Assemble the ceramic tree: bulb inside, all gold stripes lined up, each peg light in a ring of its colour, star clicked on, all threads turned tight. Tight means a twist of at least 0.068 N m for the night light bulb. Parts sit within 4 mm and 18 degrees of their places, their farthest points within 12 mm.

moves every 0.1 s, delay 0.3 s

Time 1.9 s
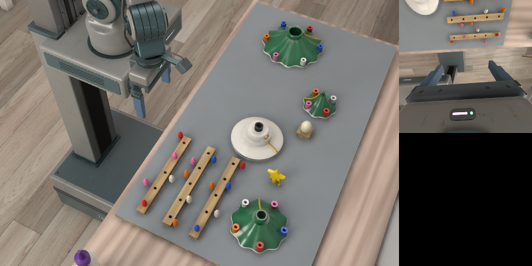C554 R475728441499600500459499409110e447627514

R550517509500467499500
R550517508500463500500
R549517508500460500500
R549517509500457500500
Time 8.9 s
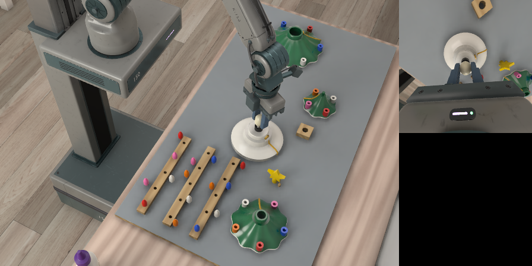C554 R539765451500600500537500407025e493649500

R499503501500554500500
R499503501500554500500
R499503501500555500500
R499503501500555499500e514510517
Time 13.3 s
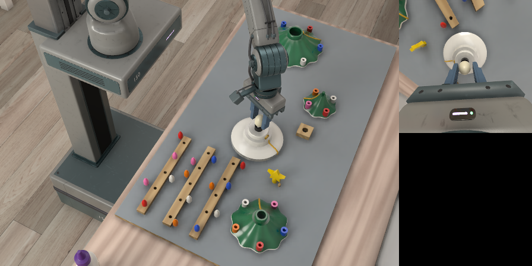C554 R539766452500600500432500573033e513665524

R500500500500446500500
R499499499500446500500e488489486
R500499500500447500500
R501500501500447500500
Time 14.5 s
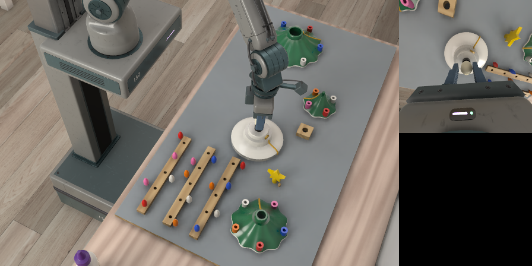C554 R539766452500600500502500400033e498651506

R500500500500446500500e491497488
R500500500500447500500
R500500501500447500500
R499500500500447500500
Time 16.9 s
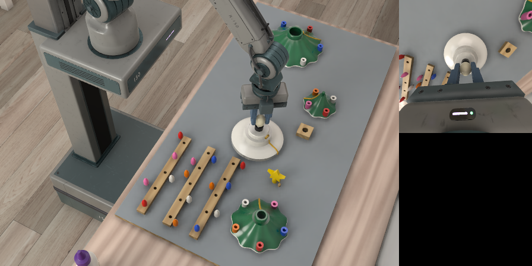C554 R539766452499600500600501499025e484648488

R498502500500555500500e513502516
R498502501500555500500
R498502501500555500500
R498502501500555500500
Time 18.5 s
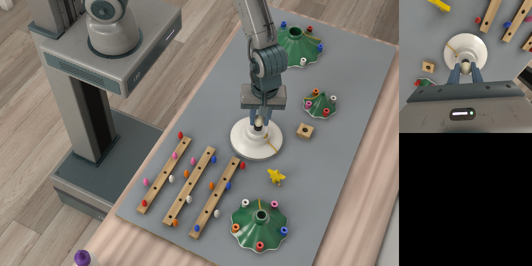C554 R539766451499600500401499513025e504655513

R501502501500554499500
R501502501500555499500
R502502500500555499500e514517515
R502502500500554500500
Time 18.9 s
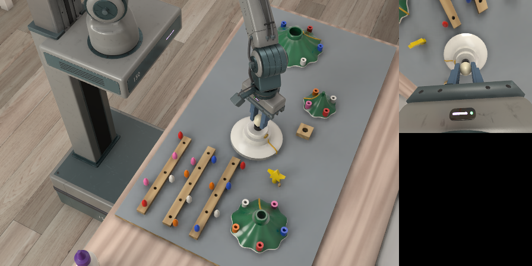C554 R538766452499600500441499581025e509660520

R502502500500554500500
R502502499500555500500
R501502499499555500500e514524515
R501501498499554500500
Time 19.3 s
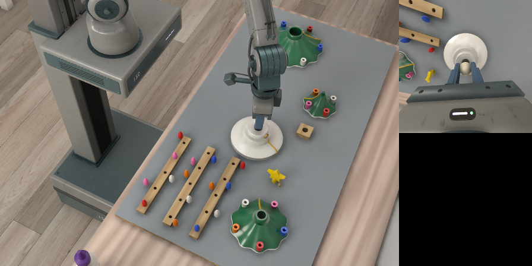C554 R539766452499600501529499596025e516668527

R500501498500548500500e510519510
R500500498499539500500
R499500498499523500500
hold
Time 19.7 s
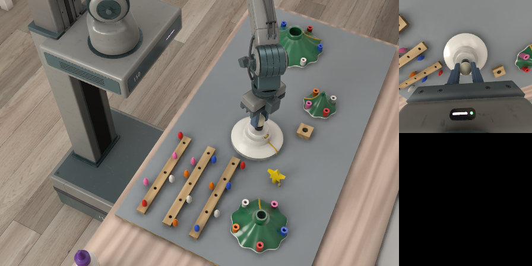C554 R539766452500600501584500555025e519675531

hold
hold
R499500499500500500510
R499500499500500500508
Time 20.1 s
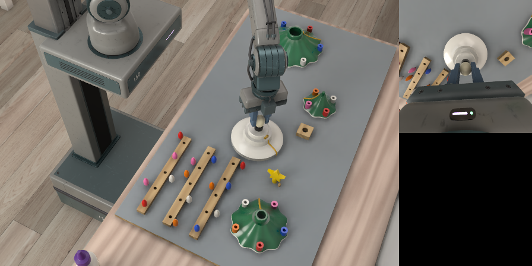C554 R539766452500600501596500529025e521678532

R500500500
R501500501
R501500501500487500500
R500500500500465500500
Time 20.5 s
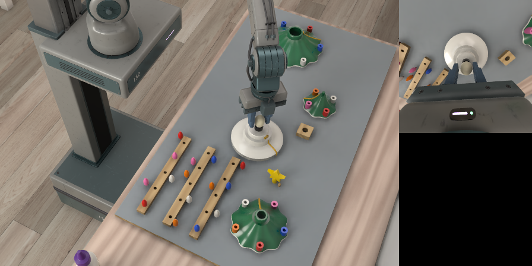C554 R539766451500600501596500529033e521678532

R499499500500450500500e493486494
R499499500500445500500
R500500500500444500500
R500500499500444500500
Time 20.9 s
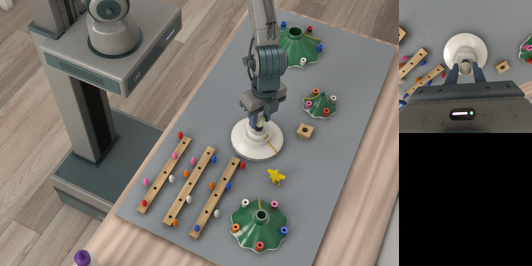C554 R539766452500600501581500559033e520676531

R500500499500444500500e490485490
R500500500500445500500
R500500501500445500500
R500499500500444500500
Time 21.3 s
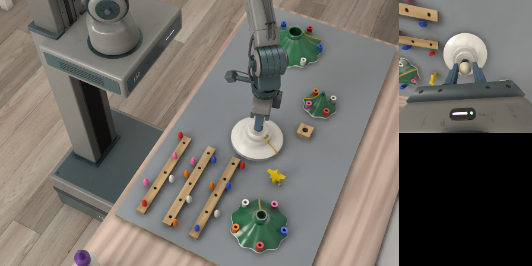C554 R539766452499600500500500600033e515667526

R500500499500444500500e488487487
R500500500500444500500
R500500500500445500500
R500499500500445500500
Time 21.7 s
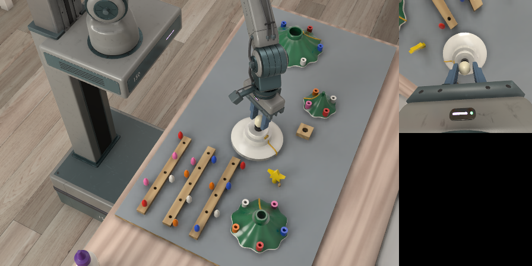C554 R539766452499600500433499575033e511662522

R500500500500444500500
R500500500500444500500e489491486
R500500500500445500500
R500500500500445500500
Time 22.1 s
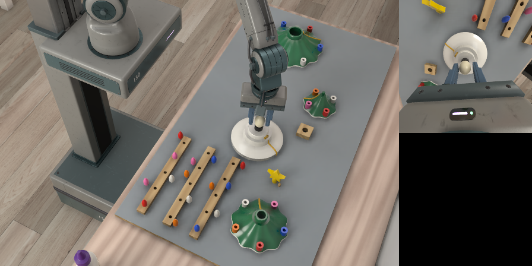C554 R539766452499600500400499501033e505657515

R500500500500444501500
R500500500500444501500
R500500500500445500500
R500499500500445500500e489495486
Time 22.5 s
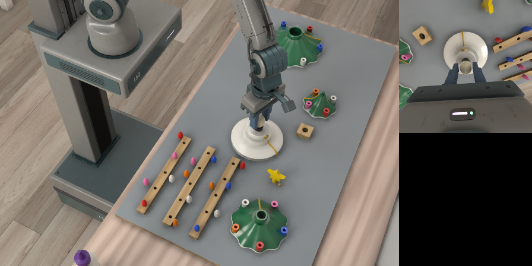C554 R539766452500600500432500427033e500653508

R500500500500445500500
R500500501500444500500
R499500500500444500500
R500500500500445500500
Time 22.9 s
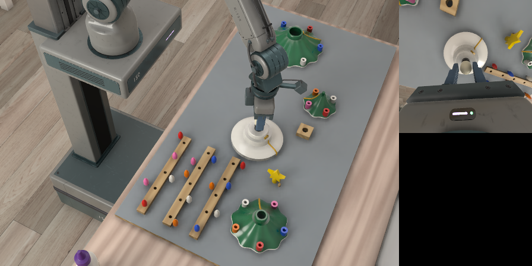C554 R539766452500600500519500402033e494650500

R500500500500457500500e494499491
R500500500500479500500
hold
R500500500
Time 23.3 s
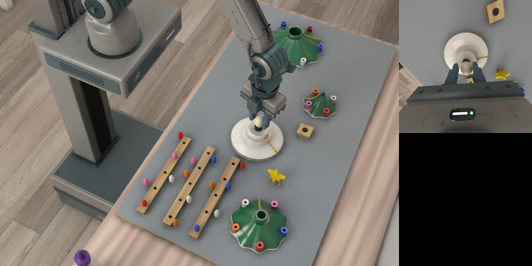C554 R539766452500600500578500438033e490649495

R500500500500500500487
hold
hold
hold
R500500500500513500500
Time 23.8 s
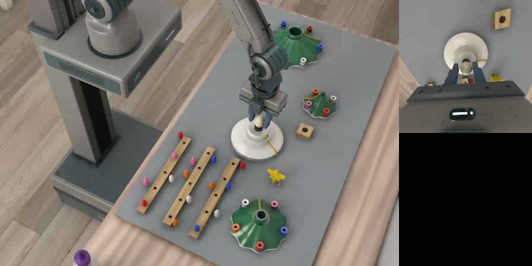C554 R539766452500600500584500446033e490649494

R500501500500534500500
R500501500500549500500
R500502500500554500500
R500502500500555500500
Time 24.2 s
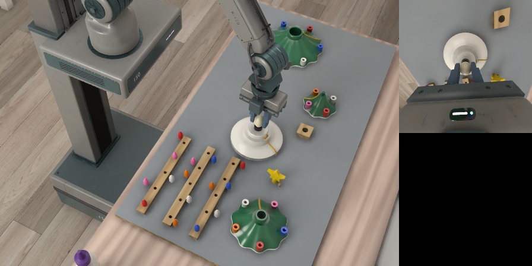C554 R539766452500600500580500440025e490649495

R500503500500555500500
R500503500500555500500e514506516
R500504501500555500500
R500504501500555500500
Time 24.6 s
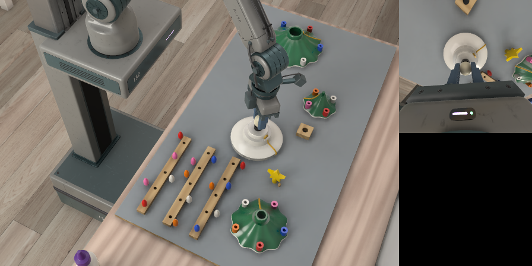C554 R539767452499600500516500401025e494650500

R499504501500555500500
R499504501500555500500e514510517
R500504501500555500500e515511517
R500504501500555500500e514512516
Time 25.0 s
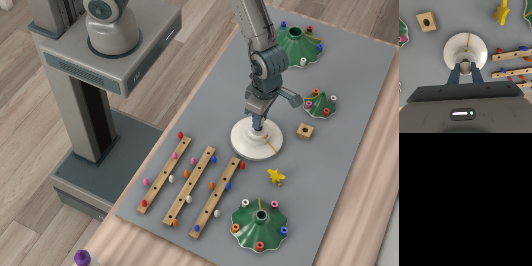C554 R539767452499600500439500421025e499652507

R500504501500555500500e514512515
R500504501500555500500e514513516
R500504501500555500500e514513515
R500504501500554500500e513514515
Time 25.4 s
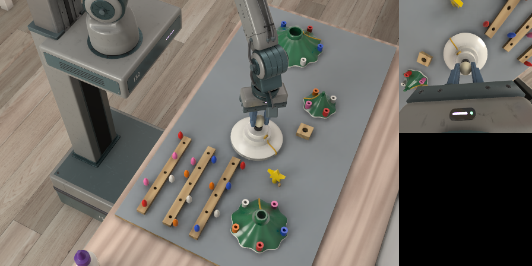C554 R539767451499600500400499501025e506657515

R500504501500554500500e513515515
R500504501500555500500e513517514
R501504501500555500500e513517514
R501504501500555500500e512517513
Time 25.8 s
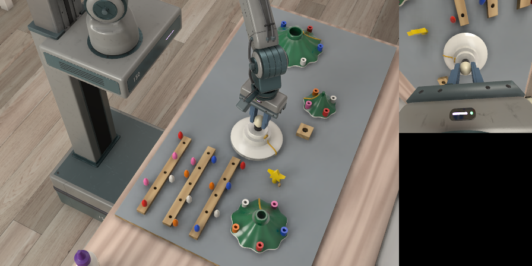C554 R539767452499600500432499574025e512663522

R501504501500555500500e512517512
R501504501500551500500e511517511
R501504500500545500500e509515509
R501504500500532500500e506511506
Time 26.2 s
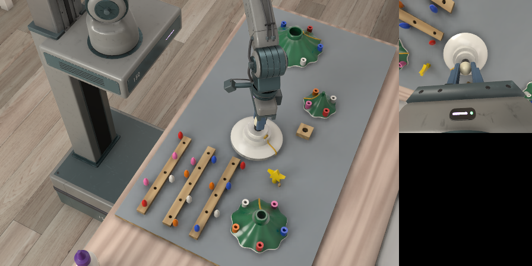C554 R539767452499600501498499600025e515668526

R501504500500515500500
hold
hold
R501504500500519500500
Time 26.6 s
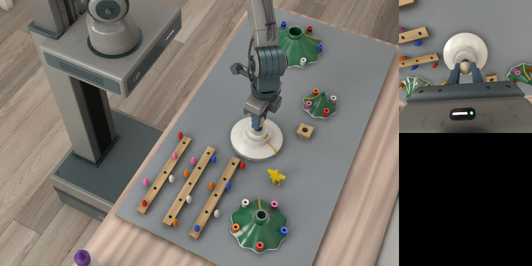C554 R539767452500600501559500581025e519674529

R501504500500538500500
R501504500500541500500
R501504500500535500500e507514507
R500504500500521500500
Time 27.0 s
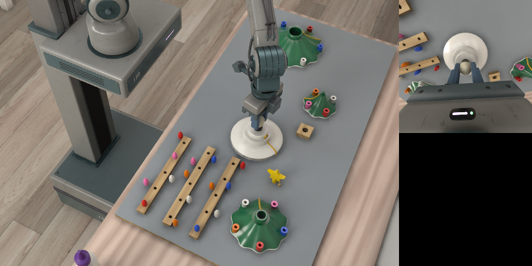C554 R539767452500600501570500572025e519675530

hold
hold
R500504500500500500510
R500504500500500500508
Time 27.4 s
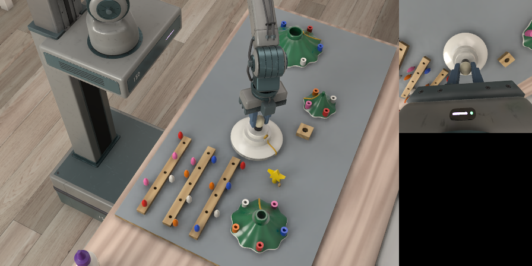C554 R539767452500600501595500530025e522679533

hold
hold
R500499500500495500500
R500499500500476500500
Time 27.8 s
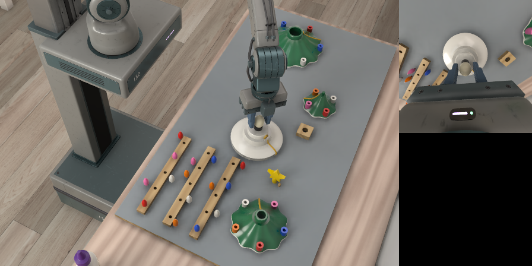C554 R539768452500600501596500529033e522680533

R500499500500456500500
R500499500500447500500e492485492
R500499499500445500500
R500499500500444500500
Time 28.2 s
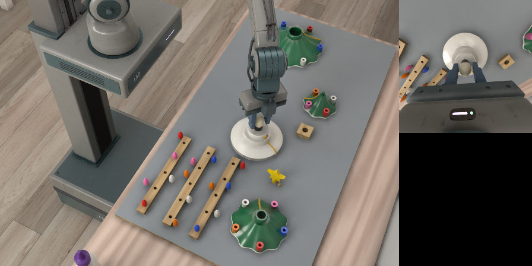C554 R539768452500600501590500543033e521678532

R499498500500444500500
R499498500500444500500e490485490
R500499500500448500500
R501500500500468500500
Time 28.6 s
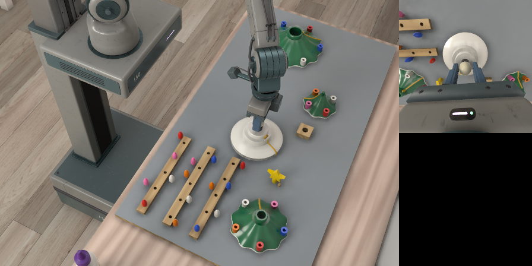C554 R539767452499600501521500598033e516669526

R500499499500489500500
R500500500500498500500
R500500500500500500487
hold
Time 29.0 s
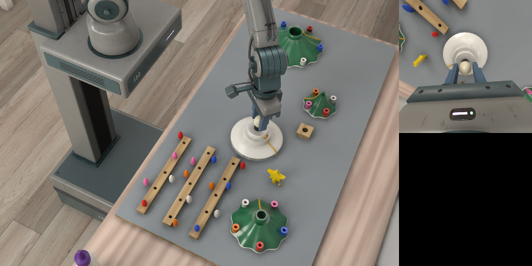C554 R539767452499600500463499593033e513665524

hold
hold
R500500500500504500495
R500500500500520500500
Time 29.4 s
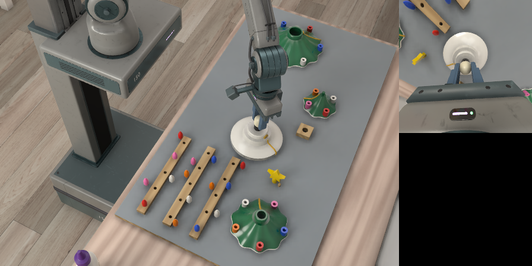C554 R539767452499600500461499592025e513665524

R499501500500537500500
R499502500500546500500
R499503500500546500500e511517511
R499503500500542500500
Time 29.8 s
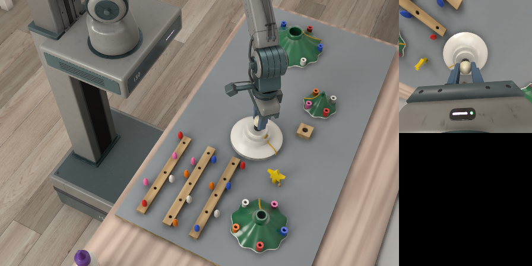C554 R539767452499600501481499598025e514666524

R500504500500534500500
R500504500500520500500
hold
hold
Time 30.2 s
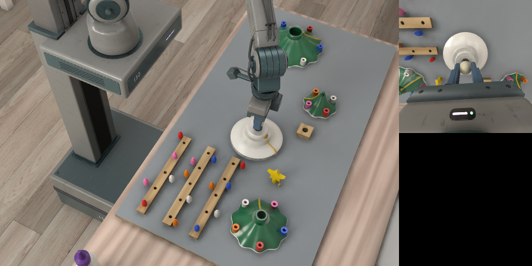C554 R539767452500600501544500590025e518672528

hold
R500504501500523500500
R500504501500545500500
R500504501500548500500e509518509
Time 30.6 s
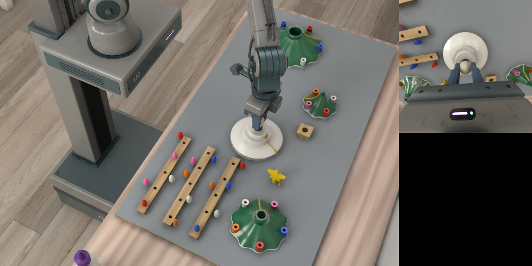C554 R539767452500600501554500584025e518673529

R500504501500539500500e508516508
R500504501500523500500
R500504501500509500500
hold
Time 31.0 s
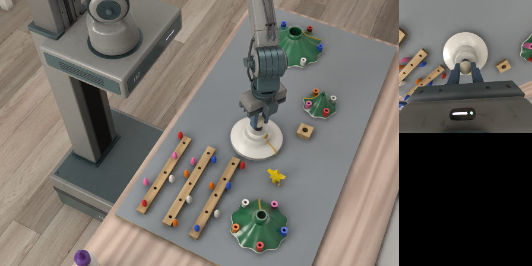C554 R539767452500600501591500542025e521677531

hold
R500503501500500500514
hold
R500503500
